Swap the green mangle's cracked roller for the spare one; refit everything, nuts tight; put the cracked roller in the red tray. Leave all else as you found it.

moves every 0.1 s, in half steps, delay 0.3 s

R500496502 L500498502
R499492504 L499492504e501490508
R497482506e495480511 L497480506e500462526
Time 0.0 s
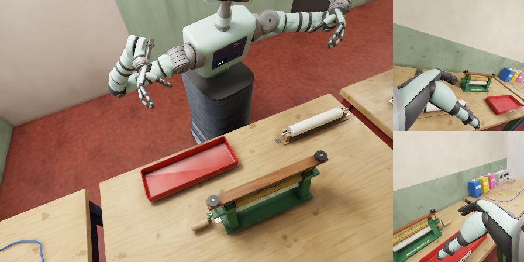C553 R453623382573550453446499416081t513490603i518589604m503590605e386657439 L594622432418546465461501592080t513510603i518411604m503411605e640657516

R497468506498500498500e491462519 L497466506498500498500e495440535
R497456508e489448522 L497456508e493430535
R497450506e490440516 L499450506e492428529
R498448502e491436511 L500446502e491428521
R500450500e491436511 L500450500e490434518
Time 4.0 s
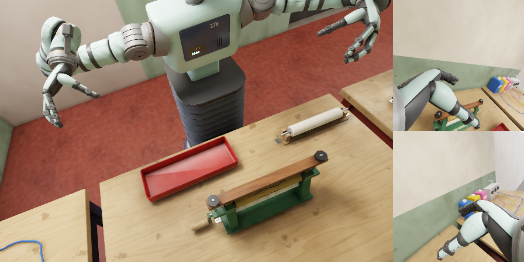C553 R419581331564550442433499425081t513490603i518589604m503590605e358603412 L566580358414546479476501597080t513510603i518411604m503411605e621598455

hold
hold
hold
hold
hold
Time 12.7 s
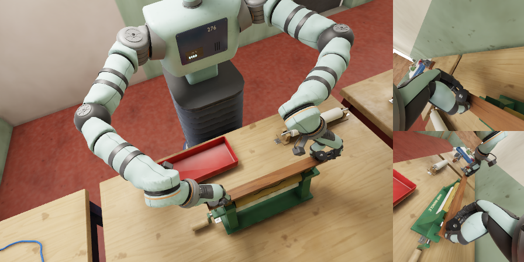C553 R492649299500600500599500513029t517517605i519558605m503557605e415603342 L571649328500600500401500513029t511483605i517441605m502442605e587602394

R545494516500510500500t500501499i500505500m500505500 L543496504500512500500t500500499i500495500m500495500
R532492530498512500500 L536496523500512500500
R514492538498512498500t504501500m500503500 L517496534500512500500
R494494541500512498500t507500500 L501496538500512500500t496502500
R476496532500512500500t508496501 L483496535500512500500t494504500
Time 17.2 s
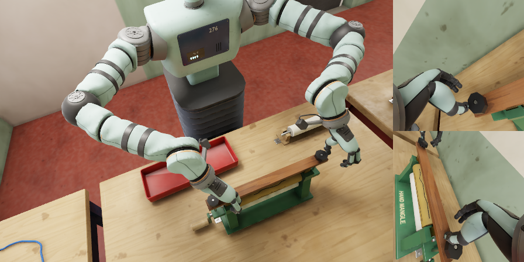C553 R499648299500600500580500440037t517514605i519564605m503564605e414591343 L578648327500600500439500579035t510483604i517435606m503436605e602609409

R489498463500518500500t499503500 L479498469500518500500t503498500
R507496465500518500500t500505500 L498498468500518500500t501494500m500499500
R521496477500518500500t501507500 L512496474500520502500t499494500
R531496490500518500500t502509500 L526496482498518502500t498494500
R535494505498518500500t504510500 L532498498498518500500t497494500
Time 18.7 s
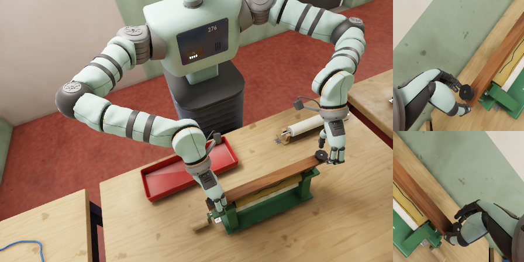C553 R492648301501600499540499408037t516515604i519564605m503565605e414585344 L572648330500600500484501599038t510486605i517435606m503436605e606611417

R501496506500494500500t500507498i500496499m500499499 L501496504500494500500t501495499i500502499m500500499
R499496504500474500500t501513497i500492498m500497499 L501496504500476500500t502488497i500506498m500501499
R498498502500454500500t502517495i500489497m500495498 L498498502500454500500t502482495i500511497m500504498
R498498502500436500500i499489497 L498496502500436500500i500512497m500505499
R498496502500428500500t502517495i499487497m500494498 L498496502500428500500t502482495i499513496m500506498
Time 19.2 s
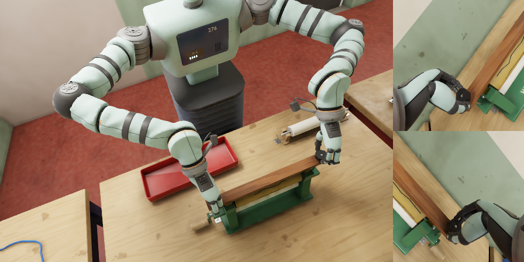C553 R491648300501600500543500410028t513519604i518560605m503560605e412585344 L570648329500600500481500598028t512481604i518441605m503441605e606611415

R500496500498430498500 L500496500500430498500m500507498
R500496500498442498500 L500494502500442498500i499513497
R500490502500468500500 L500488502500468500500
R500486502t501518495 L500486502500490500500
hold
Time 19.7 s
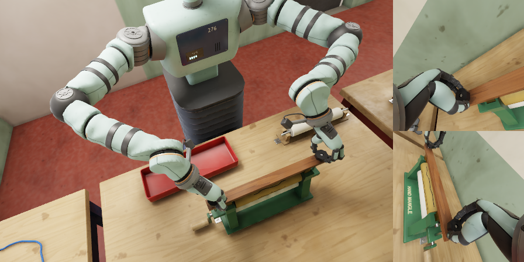C553 R491648300501600500587500450025t513521604i518559605m503559605e407589345 L570648329500600500429500571025t512480604i518442605m503441604e599608407

hold
hold
R498484502 L498484502
R497472505 L499472506
R488466514498502500500 L503466520500502500500
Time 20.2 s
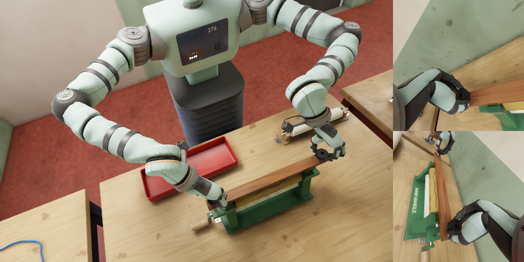C553 R491647300501600501591500458025t513520604i518559605m503558605e407591345 L570647329500600500423500564025t512480604i518442605m503442604e597606404

R475470526498504500500e476476514 L505470538500504500500
R454490543500506500500e451476527 L509490567500506500500
R433516558500510500500 L515514593500510500500
R434540560500512500500 L517536595500512500500
R445562552502510500500 L514556583502510502500
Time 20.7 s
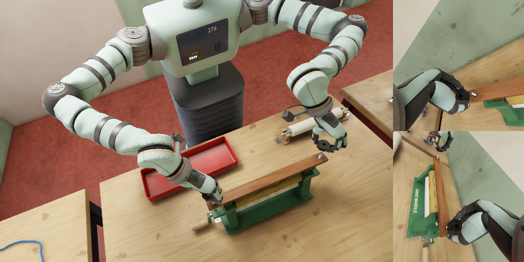C553 R486641303500600500590499456025t513521604i518559605m503559605e403586347 L571641334501600500425500566024t512479604i518443605m503441605e600603406

R462582534502508502500 L510580557502508502500
R480596517502508502500 L506596531502508500500
R495600505500506500500 L504602514502506500500
R498600502500506500500 L501604506500506500500t500483495m501506498
R499598504500506500500 L501602504500506500500
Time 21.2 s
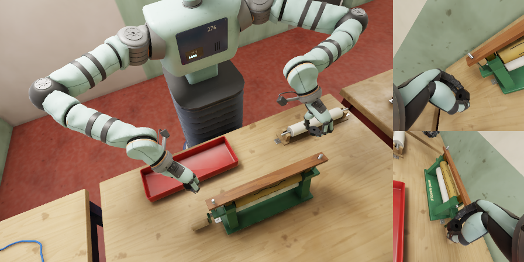C553 R472657315500600500585500447025t513521604i518559605m503559605e388588355 L574656355500600500431500572024t512479604i518443605m503441605e611608424

R501592504 L499596504500506500500
R501574504498504500500 L498574502e488538504
R501554504t501513497i499491498m501496499 L500556502498502500500t501487497i499508498m501505499e492526501
R500540502t500505499i500497499m500499500 L500542502t501496499i500503499m500502499e492522501
R500530502500500500500t500499500i500501500m500501500 L500532502t500501500i500499500m500499500e492518501
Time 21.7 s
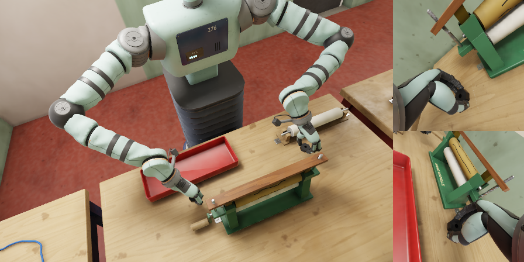C553 R472685315500600500582500443025t513521604i518559605m503559605e391604353 L574684356500600501435500576024t511479604i518443605m503441605e608625428

R500516502t500499500i500501500m500501500 L500518502t500501500i500499500
Rt500498500i500502500m500502500 Lt500501500i500498500m500498500
Rt500498500i500502500m500503500 Lt500502500i500498500m500497500
Rt500494500i500506500m500506500 Lt500506500i500493500m500494500
Rt500493500i500506500m500506500 Lt501507500i500492500m500494500
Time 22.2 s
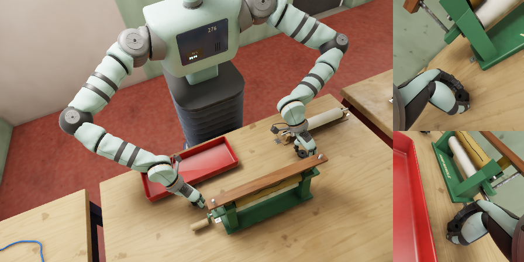C553 R472694315500600500582500443029t513518604i518560605m503560605e393612353 L574694356500600500436500577028t511481604i518441605m503440605e606630429

Rt500495500
Li499497500
R500496502
hold
hold
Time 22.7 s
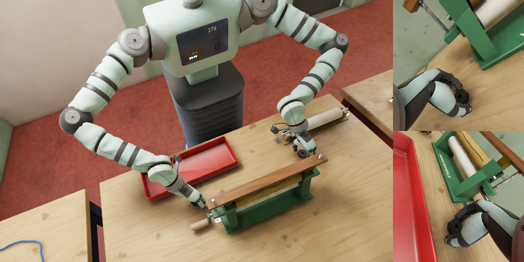C553 R472694315500600500582500443043t513512604i518567605m503567605e394612353 L574694356500600500436500577043t512488604i518433605m503433605e606630429

R500468502 L500468502
R502438502 L498438500
R509416505500504500500 L492416497500502500500
R518404510500510500500e495446497 L483404494500506500500e509452481
R530400512500520500500e505452493 L470400486500512500500
R542404514500528500500e518464487 L461404479500516500500t501500500
R548406513500532500500e530466482 L456406476500518500500
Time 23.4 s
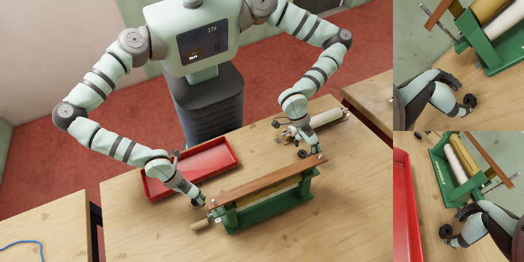C553 R472683315500600500581500442043t513511604i518567605m503567605e392606353 L573683355500600500436500577043t512489604i518433605m503432605e608625428

R550408513500532500500 L454410476502518500500
R554410511502534500500 L454412472500520500500
R559416502500536500500 L454416462500520500500
R568432482500532500500 L462432443500518502500
R573452461500528500500 L467452424500516502500
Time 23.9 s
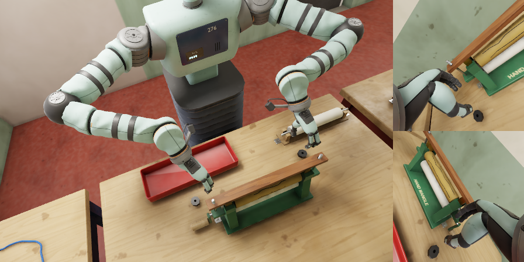C553 R484657319500600500564500423043t513511604i518567605m503567605e397594349 L563657349501600500448500585043t513489604i518433605m503432605e607612419

R571478448500524500500 L476478415500514500500
R563502445500520500500 L484502417498512500500
R541524462 L492526443
R520540481498504498500t500503500i500497500m501498500 L496542472t500497500i500503500m500502500
R505546495t500509500i500492500m501492500 L497546494t500492500i500508500m500508500
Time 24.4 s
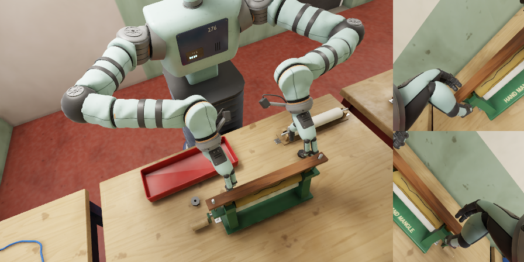C553 R502642312500600501539501408043t513511604i518567605m503567605e419588342 L553642331500600501463499593043t513489604i518432605m503432605e598606405

R500542502t500503500i500496500m500496500 L498542502t500492500i500509500m500509500
R498526502t500508499i500496499 L500526502t500493500i500504500m500502500
Rt500501500i500498500m500498500 Lt500501500i500502500m500501500
Rt500503500i500496500m500495500 Lt500501500
Rt500503500i500496500 L501498504t501491498i500508498m500504499
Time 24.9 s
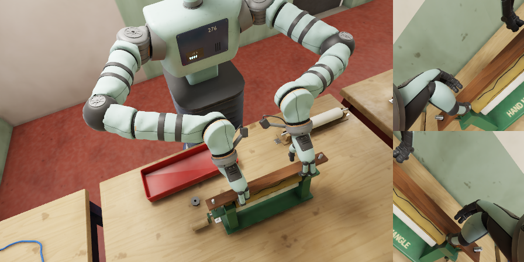C553 R509652306500600501534501406033t513517604i518562605m504562605e427595340 L552652323500600500465500594031t513483604i517439605m503439605e593613402

R498492502t500499500i500496500m500495500 L501494504t502480495i500514496m501507498
R498474502t501508498i500495499m500498499 L500476502t502475492i500518495m501509498
R498454502t502519495i499489497m500496498e502468502 L498454502i499517495
R499444504t502525492i499486495m500494497e502464502 L499440504t502475491i499518494m500509497
R498444512t502520493i499487496m500493498 L497438510
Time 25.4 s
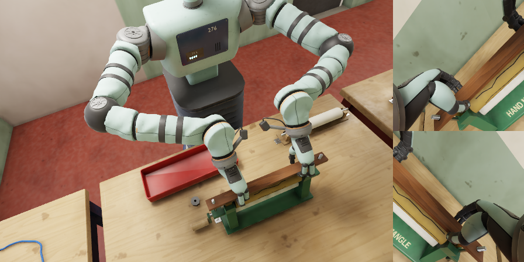C553 R509653306501600501534500406028t513518604i518558605m503558605e427595340 L552653323500600500465500594025t513480604i518442605m503441605e593614402

R491458534t498489504i501507503m500501502 L489458534t498514505i500490503m499497502
R483476553 L481476553t499516506i500490504
R485490540 L485490540
R494496517 L494496517m500498501
Ri500501500 Li500499500
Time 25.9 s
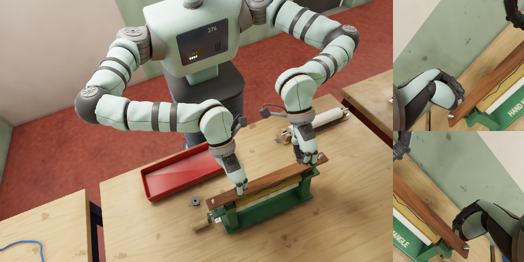C553 R508641309501600500534500406000t514537600i517548603m503552603e425587341 L551641326500600500465500594000t514463600i518453602m504449603e595607402

L500500500
R500498500t500497500i500503500m500503500 L500498500t500503500i500497500m500497500
R503502494t500491500i500509500m500509500 L503502494t500508500i500491500m500491500
R504506485t500488500i500512500m500512500 L506506485t500511500i500488500m500489500
R506510483m500509500 L508510483t500509500i500491500m500491500
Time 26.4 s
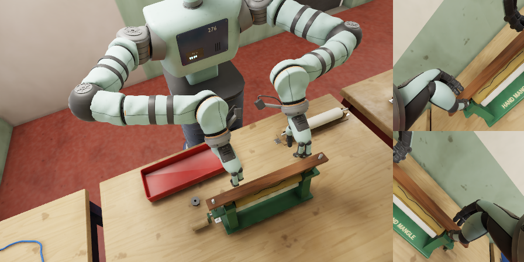C553 R506640314501600500534500406019t512523604i518555605m503555605e423585342 L550640330500600500465500594020t513477604i518445605m503444605e597606403

R507510481 L507510481
R506510483 L507510481
R504512485498500500500 L506512483
R504518487 L504516487
R505522491 L503520492
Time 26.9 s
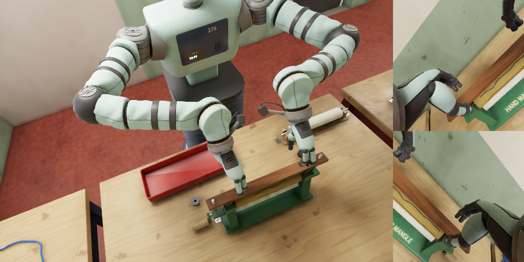C553 R507642310501600501534500406043t512512604i518567605m503567605e425588341 L551643326500600500465500594042t513488604i518433606m503433605e595607402

R501524496 L503526495
R500528500t501505500i500496500m500496500 L500528500t500495500i500504500m500504500
R500528502t501510500i500490500m500490500 L500528502t500489500i500510500m500510500
R498524502t500502500i500498500m500499500 L500524502t500497500i500502500m500501500
R498512502t500509499i499495499m500497499 L498512502t501490498i500506499m500503499
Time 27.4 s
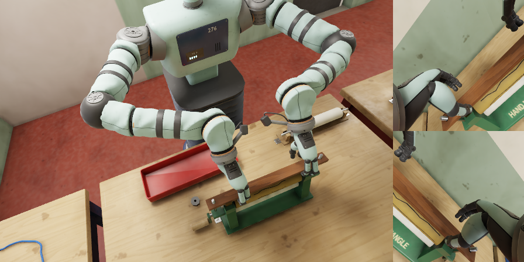C553 R508648306500600500534500406044t512511604i518568605m503568605e427592341 L553649322500600500465500594043t513488604i518432606m503432605e594611401

Rt500502500i500496500m500496500 Lt501481495i500511497m500506498
R498498502t500503500 Lt502473491i499518495m501510497
Rt500498500i500501500m500495500 L500498502
Rt500507499i500496499m500498499 Lt503475491i499516495m500507498
Rt501518495i499489497m500496498 L500496502
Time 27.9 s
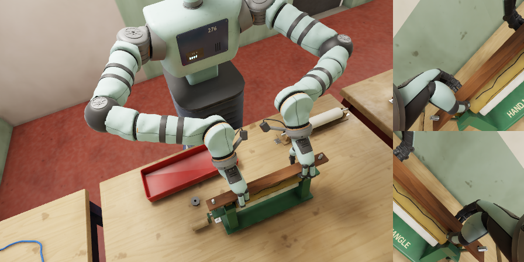C553 R509654306500600500534500406029t513519604i518560605m503561605e427595340 L553654322500600500465500594026t513479604i518441605m503439604e593614402

R500482502t503527491i499483495m500493497 L500480502
R500460502m500492497 L500460502
R498442502i500483495m500491497 L500444502
R499438506 L499438504
R493450525t502525491 L493448523
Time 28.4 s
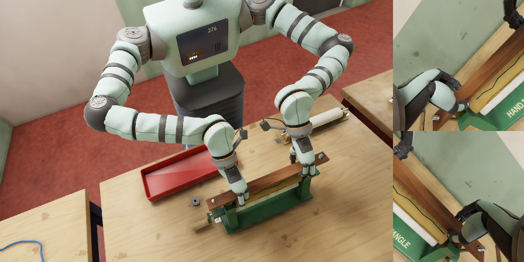C553 R509652306500600500534500406025t513521604i517558605m503559605e427595340 L553652322500600500465500594024t513478604i517442605m503441604e593614402

R483468551 L483466551
R474490574 L474488574
R468510591500498502500 L468508591
R472538585 L472538585
R479566566 L479568566
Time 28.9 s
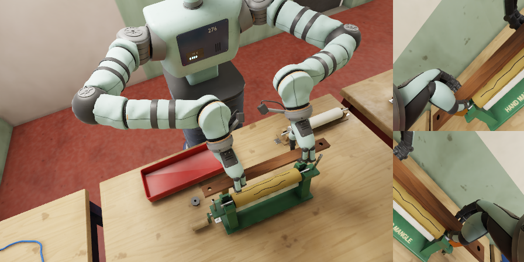C553 R506641313501600500534499406024t513521604i519558605m503559605e424587341 L550641329500600499465501594024t512478604i517442605m503441604e596607402

R487588538e505548495 L487588538
R494600515e507558495 L494600515
R499600504 L499602504
R499598504 L501596504
R499582504 L499580504
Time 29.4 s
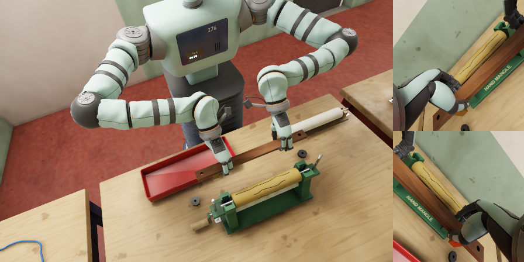C553 R500658329500600499535500406024t513521604i519558605m503559605e420592341 L544658346500600499465501594024t512478604i517442605m503441604e599614408

R499560504t502523492i498485495 L499560504t503477492i500514496
R499544504t501511497i499493498m500496499 L501544504t501490497i500506498m500503499
R498536502t500499500i501500500m500501500 L501536504t500501500i500499500m500499500
R498522500i501501500 L500522502t500501500
R500506502t500499500i501502500m500502500 Lt500501500i500499500m500498500
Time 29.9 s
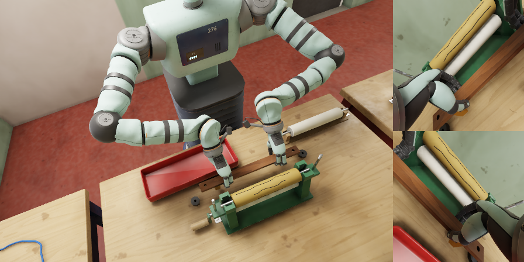C553 R500681330500600500535500406025t513521604i518558605m503559605e422609342 L544681346500600500465500594024t512478604i517441605m503441604e597629412

Rt500499500i500502500m500502500 L498498502t500501500i500498500m500498500
Rt500497500i500504500m500504500 Lt500503500i500496500m500496500
Rt500491500i500508500m500507500 Lt500509500i500492500m500493500
Rt500493500i499506500 Li500494500m500495500
Lt500505500i501497500
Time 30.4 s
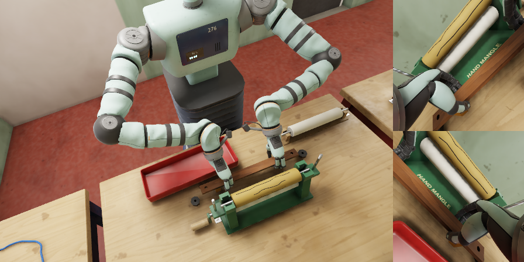C553 R500685330500600500535500406030t513518604i519561605m503561605e423613342 L544685346500600500465500594030t512481604i517439605m503438605e596632413

L500496502
R498484502e502486498 L500478502
R498466502e499474496 L500450502t501500500
R500450502e495466495 L501426504
R500438502 L505410507t500501500i500499500
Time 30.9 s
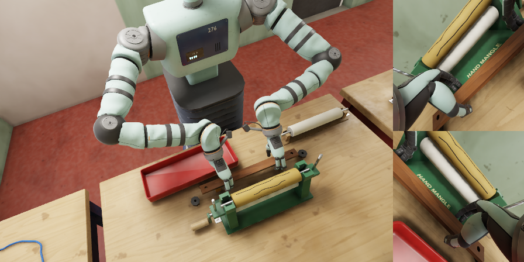C553 R500685330500600500535500406044t513511604i518567605m503568605e423613342 L544685346500600500465500594044t512489604i518432605m503432605e596632413

R500428500 L528424524m501499500
R504426499 L553450547496500499500e551460547
R514430498496502499500t500499500i500501500m501501500 L569476563494500497500t500502500i500498500m500498500
R530436496489500495500m501500500 L574494568495500497500t500501500i500499500
R543450488481500495500t500497500i500503500m500502500 L576502568496500499500t500503500i500497500m500497500
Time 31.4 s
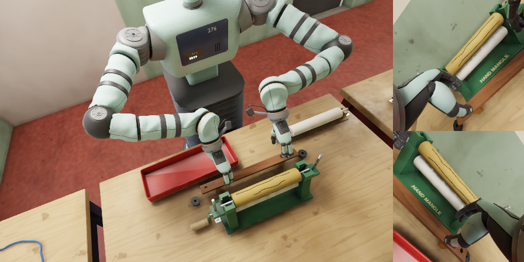C553 R500670329500600500535500406044t513511604i518568605m503568605e421603341 L549666349500600499465501594045t512489604i518432605m503432605e601622413

R554462482477500493500t500499500i500501500m500501500 L576504566496500499500t500501500i500499500m500499500
R560470479475500491500t500496500i500503500m500504500 L576504564495500497500t500503500i500497500m500498500
R560474479474500489500t500499500i500501500m500501500 L574502564495500497500t500501500i500500501m500500501
R560476479472500490500t500496500i500504500m500504500e557508500 L574502566495500497500t500503500i500497500m500497500
R558480480470500490500t500499500i500501500m500501500e555510502 L574504568494500497500t500501500i499500500m500499500
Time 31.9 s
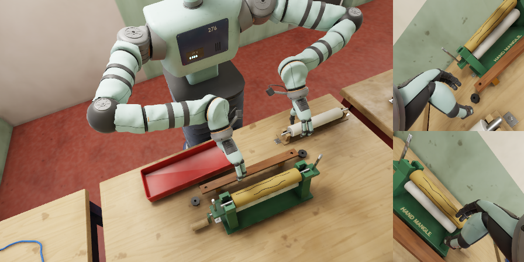C553 R511656325505599485534484407047t513509604i518570605m503569605e428597340 L569666368502600493466507594049t512491604i518429605m503429605e615614438

R550494483475500491500t500496500i500503500m500503500e547520503 L572510565494500499500t500503500i500497500m500497500
R538514486483500492500e539528505 L567520561496500499500
R521528493491500495500m500502500 L546534542498500498500
R506528497 L517542518
R498520498 L501532504
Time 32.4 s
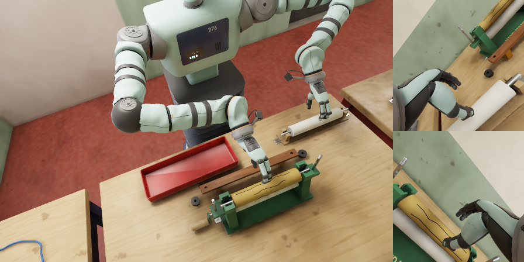C553 R527653320513592463532461414055t513506604i518573605m503573605e442600341 L590668386504599488466513593055t512494604i518426605m503427605e619598466

L498512500
R496498503
hold
hold
hold
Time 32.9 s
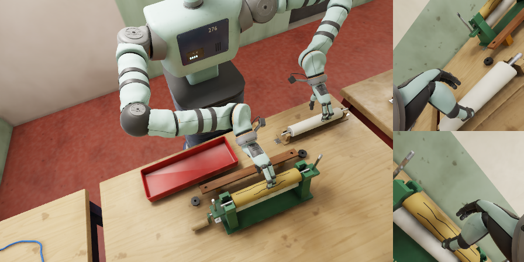C553 R529658318514591461531458415058t513504604i518574605m503574605e446605342 L594676389505599487466514593057t512495604i518425605m503426605e618598471

hold
R496498501
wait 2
R499516494t500501500 L498518498i500501500
R502534486t500504500i500497500m500497500 L497540494t500496500i500502500m500503500
R504540483t500509500i500491500m500492500 L497548492t500490500i500508500m500508500e502544486
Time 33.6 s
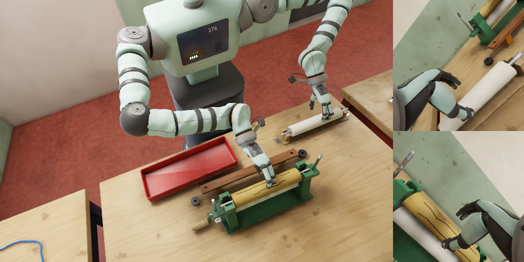C553 R529658318514591461531458415058t513504604i518574605m503574605e445605342 L594676389505599487466514593057t512495604i518425605m503426605e618598471

R504534485t500513500i500488500m500488500 L497544492t500488500i500512500m500512500e500540484
R501520492t500504500i500498500m500499500 L497524496t500499500i500501500m500502500
Rt500511499i500494499m500498499 Lt501493500i500502500m500501500
Rt501520496i499488498m500495499 Lt502483497i499508499m500502499
R496498501498500500500t502525494i499483497m500491498 L496498501t502473494i499516497m500507498
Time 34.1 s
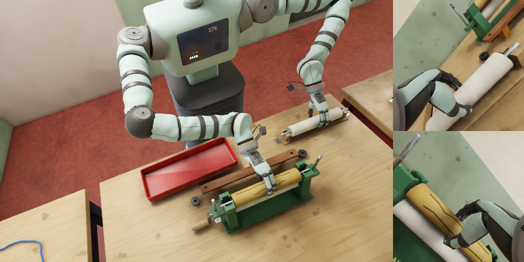C553 R531666315514591461531458415043t513512604i518567605m503567605e447610343 L594686388505599487466514593043t512488604i518433606m503433605e618606469

Ri499483497 Lm500507498
Rt502525493i500480496m500488498 Lt503472492i500517496m500510498
R498494500 L498492498
R498472500m500489498e502480498 L498476498
R496446501t502526493e495464495 L498456498
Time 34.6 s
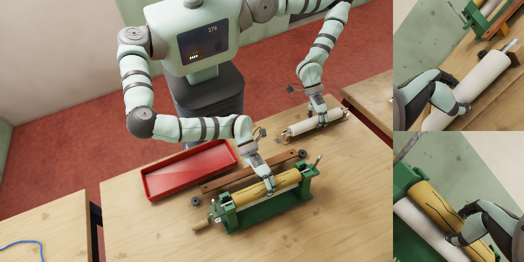C553 R531667315514590460531457415038t513516604i518566605m503567605e447611343 L594687388505599487466514593038t512485604i517435605m503434605e618608468

R495426505t502528492i499483496m500492498e489456493 L495432495
R490418512e485458494 L488422490
R465434527t501528493i499485497e469468494 L478428471
R439460543e453478495 L469442450
R419482542t501526493i499486497m501493498e435488495 L463458439t502473492i499515497m501508498
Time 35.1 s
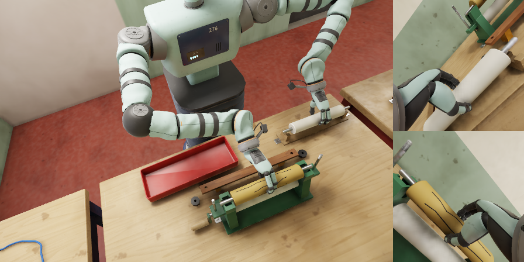C553 R531659314514591460531458415038t514513605i518563605m503564605e446604342 L594680387505599487466514593037t513486605i518436605m503435605e618602469

R405496530502500500500t501525494m501494498e419492499 L461468435
R400502506504500501500t501523494i499487497e412488506 L458470433
R397502484506500503500e403478514 L459468435
R397504472506500503500e404478522 L453470440
R399504468506500501500t502527493i500484497m500492498e407480529 L448472445496500499500
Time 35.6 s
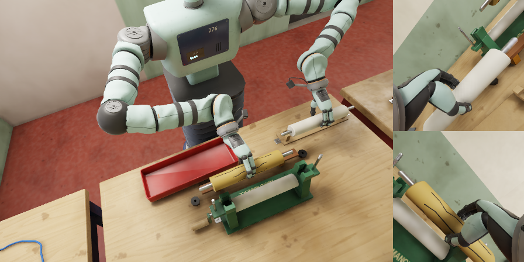C553 R514650322515591460531458415038t513514605i518564605m504564605e430599340 L587667373505599487466513593037t513485604i517435605m504435605e619604458

R399502468504500501500t502528492i500484496e410476535 L442472450492500497500
R399504468505500503500i500483496e415476540 L437472456489500495500
R402502467506502503500e421476543 L434472461487500496500
R402502467506502501500e430476546 L430474465485500496500
R402504467504500501500e442478545 L429478470485500496500
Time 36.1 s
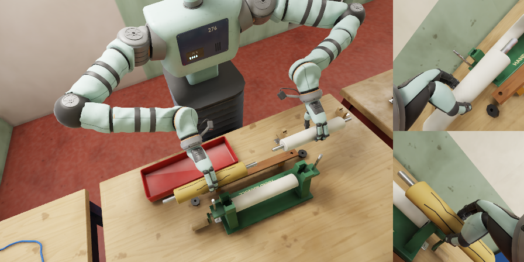C553 R487653314513593465532463413038t513514605i518564605m504565605e403593346 L574661356506599485466516593037t513485604i517435605m504435605e616612438

R401502468504500501500 L429476470485500496500
R402502467505500503500t502527493i499484497 L431476469487500496500t501474493
R404504467505500503500 L431476469487500496500
R407512469506500501500t502525494i499485497 L429476470487500496500e446516443
R411524470506502501500 L433476467488500498500e444510445
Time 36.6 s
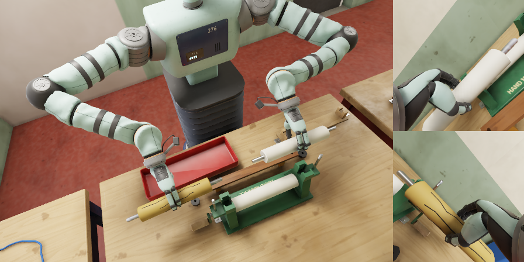C553 R460656304511595470533468411038t513514605i518564605m504565605e384587359 L556656344510596473467529590037t513485604i517435605m504435605e606621420

R426546476t502523494i499486497m500493498 L438478460488502498500t501475493i500515497m500508498e444504449
R447570485502500502500t502522495i499487497 L447482451490502497500e445498453
R475584493m500494498 L461484441494500499500i500514497e452488458
R494588501t502524494i500486497m500493498 L475490435e456480462
R503574506t502526493i500485496m500492498 L486496441e466482471
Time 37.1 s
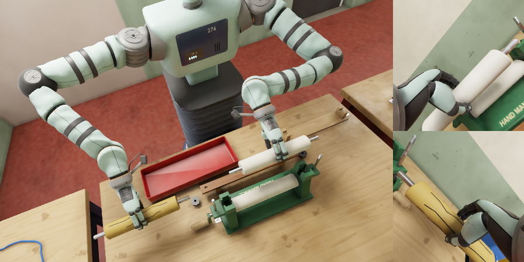C553 R435664294510596475533473409038t513514605i518564606m504565605e376587367 L537651333514592463468540586037t512485604i517435605m504435605e590625404

R503558506t502520496i500488498m500494499 L494502454t502476494e473488480
R503544506t500507499i500496499m500498499 L499514476498502500500e484498490
R503528506t500499500i500501500m500501500 L501518496e494506499
R503510506t500499500i499501500 L503510504e498504500
R503500506t500499500i499502500m500502500 Le498500498
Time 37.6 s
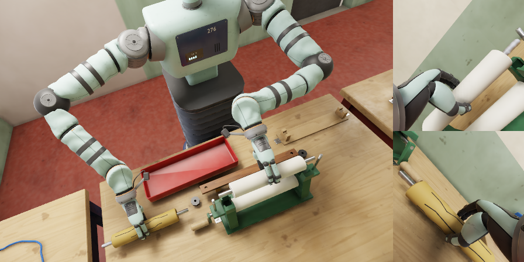C553 R431687292509597476533474409038t513514605i518564605m503565605e379602363 L530651315515591461468542585037t512485604i518436605m504435605e579622394

Rt500498500i500502500m500503500 L503496504
Rt500494500i500506500m500506500
Rt500492500i500507500m500507500 Lt503475493
Rt500495500i500505500m500504500
R503494506m500502500 L503492506
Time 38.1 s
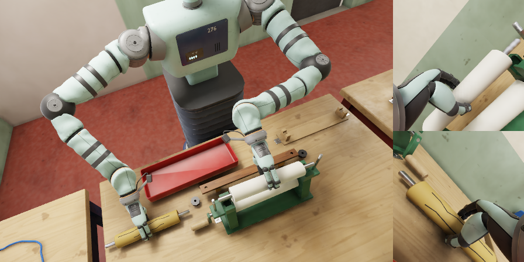C553 R431692293509597476533474409044t513511605i517567605m503567605e379606362 L530655314515591460469542585038t512486605i518436605m504435605e578623394

R505492505 L505490507t503472492i499516496m500509497
R503494504
L501494504
Lm500508498
hold
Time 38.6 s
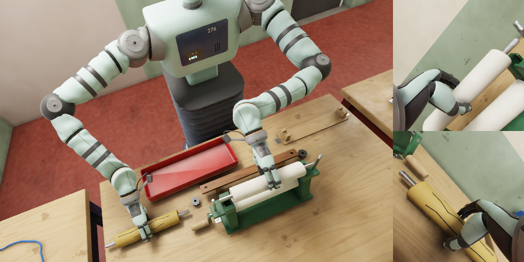C553 R432692293509597476533474409056t513505605i517573605m503573605e380606362 L530655314515591460469542585037t512486604i518436605m504435605e579623395

R501486506i501500500 L501500504
R499468510 L501514506
R496448515 L501526506
R495432521 L501532506
R497430521 L501534504t501484497i500509499m500505499e496508503
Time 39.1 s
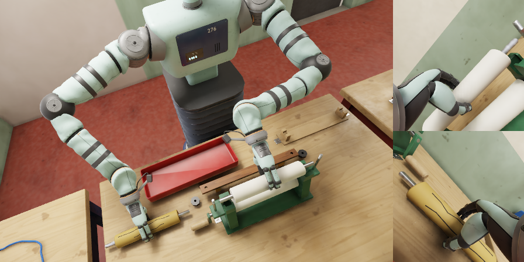C553 R432691293509597476533474409056t513505605i517573605m503574605e379605362 L530656314515591460469542585037t513486605i517436605m503435605e579624395

R496440517 L501534504t500499500i500501500m500501500
R498460512 L501524504t500501500i500499500m500499500
R499480506 L501508504t500501500i500498500m500498500
Lt500501500i500498500m500497500
Lt500502500i500498500m500497500
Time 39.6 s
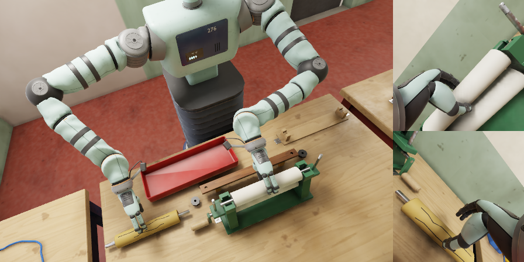C553 R430675297509597475533474409056t513505605i518573606m503574605e375593367 L530666315515591460469542585039t513487605i517436605m503435605e578628396

Lt500508500i500492500m500493500
Li500492500
R503496504 Lt500505500i500495500m500496500
R505496505t500501500 Li500499500
R531492516502500502500t500504500i500498500m500498500 L499484508
